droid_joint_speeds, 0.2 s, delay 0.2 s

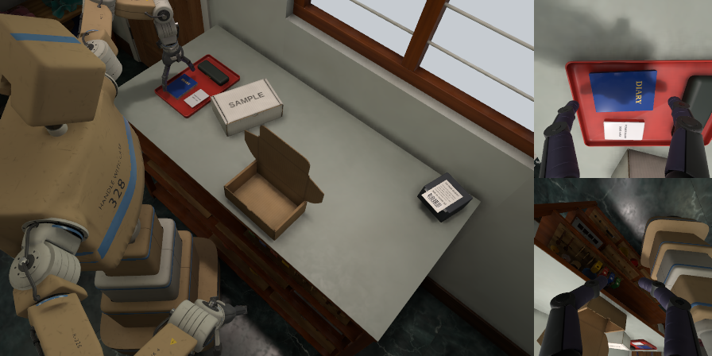R joints 106 62 -122 122 -52 0 -34, 343 -285 147, 14 31 -94, -99 0 -15, 45, tips 0 -31 146, 0 31 146. L joints 103 107 -125 86 -66 1 -63, 140 642 57, 4 -4 -100, 69 73 0, 126, tips 0 75 146, 0 -74 146. Torso joints 578. Base. Camera 414 -541 1227, 4 52 -85, 100 -4 2

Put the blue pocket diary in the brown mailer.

[0.04, 0.01, 0.02, 0.02, -0.04, 0.03, 0.02, 0.64, 0.000, 0.000, 0.000, 0.000, 0.000, 0.000, -0.55, -0.22, 0.01, -0.02, 0.52, 0.21, 0.21, 0.00, 0.000, 0.000, 0.000, 0.000, 0.000, 0.000, -0.014, 0.000, 0.000, 0.00]
